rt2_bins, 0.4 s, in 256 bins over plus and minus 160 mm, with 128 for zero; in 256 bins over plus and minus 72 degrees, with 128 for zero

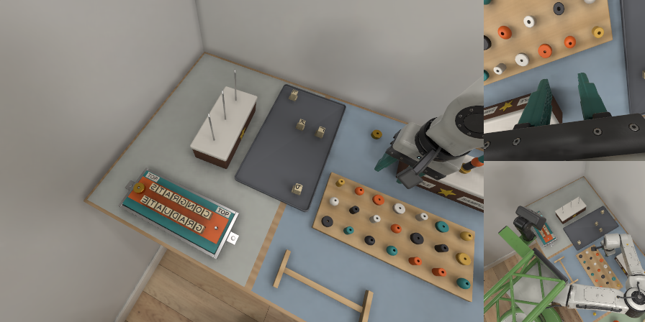R 753 -73 905, 6 -3 -100, 42 91 0, 38. Base. Head 11 64. Camera 503 207 1351, 43 8 -90, 19 -98 0

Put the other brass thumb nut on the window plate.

0 209 114 117 125 121 112 151 128 128 128 128 128
